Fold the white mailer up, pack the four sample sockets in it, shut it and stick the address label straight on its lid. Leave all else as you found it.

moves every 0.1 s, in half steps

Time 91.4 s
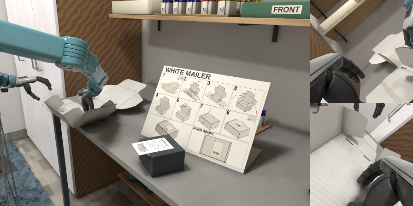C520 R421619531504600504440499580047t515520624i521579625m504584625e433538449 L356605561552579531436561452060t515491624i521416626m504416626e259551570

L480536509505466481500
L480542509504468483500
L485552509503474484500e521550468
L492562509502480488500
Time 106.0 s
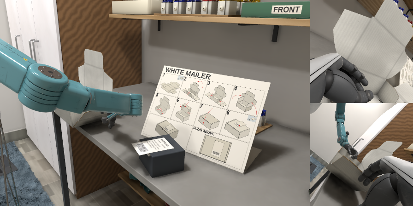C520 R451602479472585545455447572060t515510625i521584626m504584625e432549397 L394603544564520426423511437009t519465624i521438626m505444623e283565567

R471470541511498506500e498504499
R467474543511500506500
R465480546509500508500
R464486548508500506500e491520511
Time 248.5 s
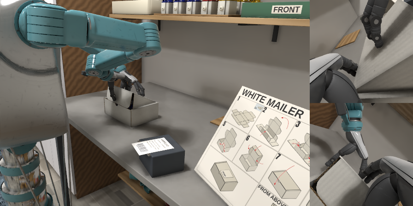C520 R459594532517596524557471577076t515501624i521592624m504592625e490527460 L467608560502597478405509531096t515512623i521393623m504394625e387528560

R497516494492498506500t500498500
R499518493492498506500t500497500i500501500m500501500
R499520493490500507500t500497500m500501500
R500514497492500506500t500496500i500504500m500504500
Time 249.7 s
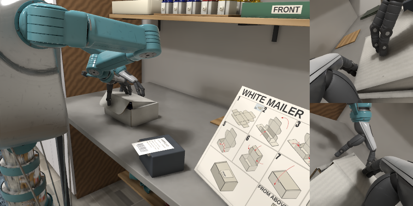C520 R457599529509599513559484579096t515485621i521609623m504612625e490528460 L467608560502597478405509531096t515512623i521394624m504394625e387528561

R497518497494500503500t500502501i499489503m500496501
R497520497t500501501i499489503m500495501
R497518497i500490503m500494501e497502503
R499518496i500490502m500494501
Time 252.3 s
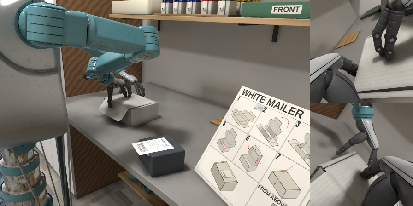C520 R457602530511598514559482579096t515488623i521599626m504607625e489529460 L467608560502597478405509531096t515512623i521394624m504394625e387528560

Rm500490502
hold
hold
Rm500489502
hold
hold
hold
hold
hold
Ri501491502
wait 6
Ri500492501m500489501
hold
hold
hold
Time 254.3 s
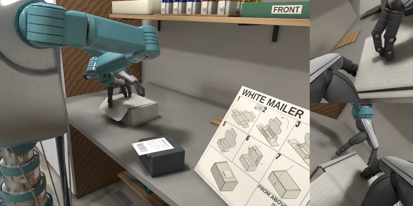C520 R457602530510598514559482579096t515488623i521599626m504606625e489529460 L467608560502597478405509531096t515512623i521394624m504394625e387528560

Ri500491502
hold
hold
Rm500489502
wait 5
Rm500490502
Ri499491502
hold
hold
hold
Ri500492501
hold
Ri500493501
hold
hold
Ri500492501
Ri500492502
Ri500491502
hold
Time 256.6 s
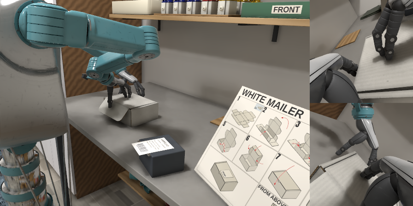C520 R457602530511598514559482579096t515488623i521599626m504606625e489529460 L467608560502597478405509531096t515512623i521394624m504394625e387528560

hold
Rm500490501
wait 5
Ri501492501
hold
hold
hold
Ri500491502m500491502
hold
hold
hold
hold
R486508494493500504500t500508502i500492502m500492501
R477498494t500514501i500491500m500490500
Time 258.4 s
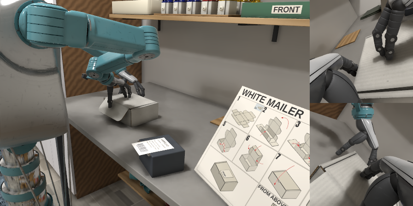C520 R456602529511598514559483579096t515489623i521598626m504605625e489529461 L467608560502597478405509531096t515512623i521394624m504394625e387528560

R479484493497500503500t500514501m500488500
R487474493500500500500t500502500m500489500
R496466496501500499500t500507501i500499500m500497500
R497464497501500499500t500510500i500498500m500498500e506474500
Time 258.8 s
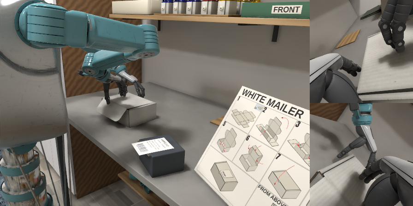C520 R453597528511598514559482579076t515501625i521590626m504592626e489528461 L467608560502597478405509531096t515512623i521394624m504394625e387528561

R500464497501500499500t500500499i500501500m500498500e506474500
R500466497501500499500t500502500i500499500m500497500e506476500
R500466500501500499500t500496500i500501500m500499500
R503466503501500499500i500501499
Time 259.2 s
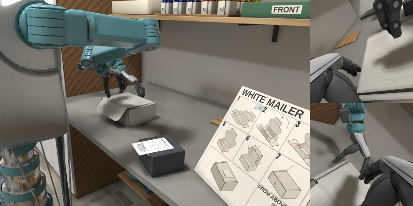C520 R453589528512598515559481579070t515505625i521589626m504590626e490523461 L467608560502597477405509531096t515512623i521394624m504394625e387528561

R504466504501500499500
R507466504
R509466506
R509468508
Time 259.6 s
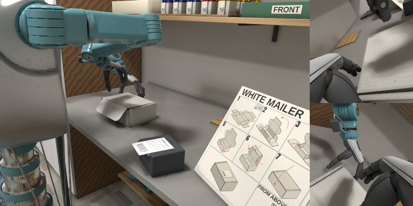C520 R455582529512598516559480578073t515503625i521590625m504591625e491519460 L467608560502597478405509531096t515512623i521394624m504394625e387528561

R510468510e504474496
R510472510e504474496
R507482507
hold
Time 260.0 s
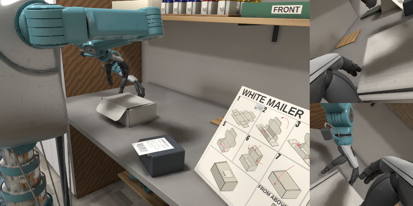C520 R456577531512598516559480579073t515503625i521590625m504591625e492514460 L467608560502597478405509531096t515512623i521394624m504394625e387528561

hold
hold
Rt502514500i500501502m500516500
Rt502515500i502522495m500522498
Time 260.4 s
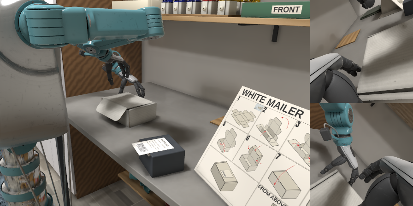C520 R456576531512598516559480578072t516510625i521593626m504600626e492514460 L467608560502597478405509531096t515512623i521394624m504394625e387528561

Ri502522494m500523496
Ri503521492m500522493
Ri503520490m500522491
Ri502519489m500519491
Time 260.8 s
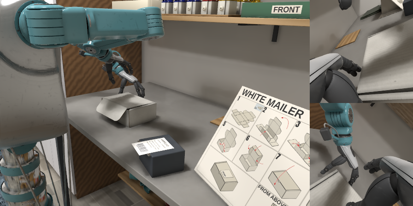C520 R456577531512598516559480578094t517518625i525623615m504630617e492514460 L467608560502597478405509531096t515512623i521394624m504394625e387528561

Ri501516489m500514493
Ri501511490m500510495
Ri501508492m500508496
Ri501507492m500507495
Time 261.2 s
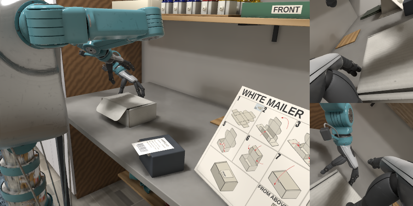C520 R456577531512598516559480578096t517518625i526636605m504644610e492514460 L467608560502597478405509531096t515512623i521394624m504394625e387528561

Rt500498500m500507495
Rt499494500i501507493m500506495
Rt499491500
R491502494506492497500t499490501 L500490500
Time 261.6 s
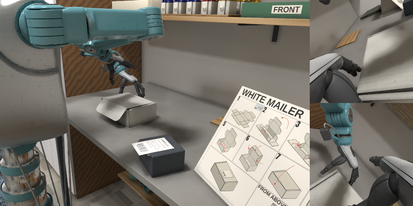C520 R456576531512598516558479579096t516511625i526642600m504651605e492515460 L467608560502597477405509531096t515512623i521394624m504394625e387528561

R477506483514480494500t502491501i500501498 L500472503
R466510475518472493500t502494500 L500458506
R462512473520470491500t499498499 L499452504499500499500
R462512476521470493500t498501499i500503496e510514487 L494456500494498494500
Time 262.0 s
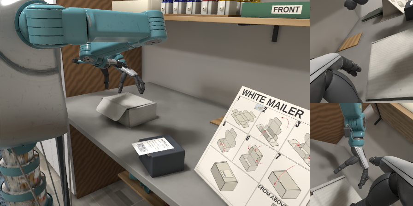C520 R450578526513594532541466585096t517503625i526640602m504651604e494517457 L467599561503597477405510531096t515512623i521394624m504394625e385522562

R462512476521468493500t499501500 L489464494490496487500
R462512476520468491500t501498501 L484472487487494482500
R463514475520470491500t501497500 L484478484484492479500
R467522476521472493500t499498500 L483484483484492479500
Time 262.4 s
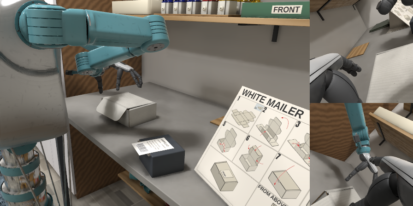C520 R442581522510587548519451585096t517502626i526640601m504651604e496522454 L465593558516594469406525525096t515512623i521394624m504394625e375521567

R472536477524472496500t498501500 L483486483484492479500
R477554480527474496500e506576460 L483486483484494479500
R483570480531476497500e503602441 L483486483483494480500
R487576482530480498500t500501500e497610429 L484492482484494482500
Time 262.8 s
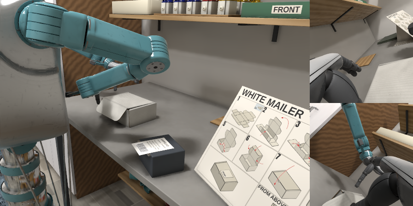C520 R437592518502576565503435576096t515503626i526640601m504651604e497537446 L462590554531586460410541517096t515512623i521394624m504394625e364527570

R491576483528484500500e488602429 L489502483487494484500
R494568489525488500500e479586439 L493510490491496489500
R497562492520494500500e474572452 L497516494
R500558494517498500500e470564462 L500518497
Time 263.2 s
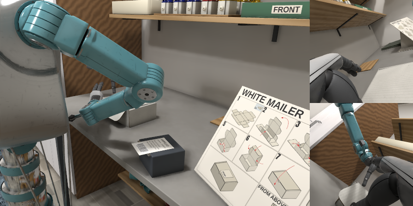C520 R436606516497564577498423564096t515504626i526640601m504651604e493555434 L461592552538582457413547512096t515512623i521394624m504394625e359534569

R503556497516500501500e467554476 L501516499
R503544497511500500500 L501510499
R499522499506500500500
Rt498495499 L500502500
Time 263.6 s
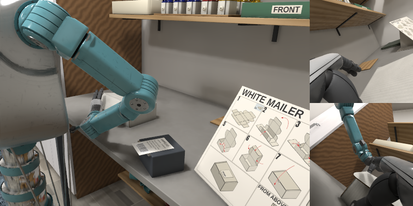C520 R436612516497559581498419559096t515509627i526640601m504651604e488563430 L461594551538582457413547512096t515512623i521394624m504394625e359536569

Rt498494499
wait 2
Lt501500500
R506498506503500500500t499494499
R511488511506500500500
